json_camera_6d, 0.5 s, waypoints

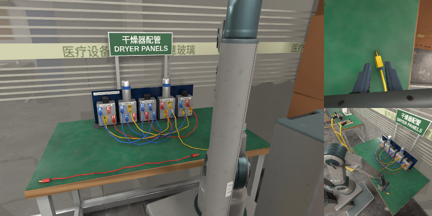R 368 137 994, 42 72 55, 51 31 -80, 24. Camera 535, 1 -93 -36
{"arm": {"position": [0.368, 0.137, 0.994], "rotation": [0.746, -0.622, 0.235, 0.514, 0.315, -0.798], "gripper": 0.024}}

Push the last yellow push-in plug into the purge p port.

{"arm": {"position": [0.378, 0.171, 1.010], "rotation": [0.655, -0.668, 0.353, 0.659, 0.277, -0.699], "gripper": 0.024}}
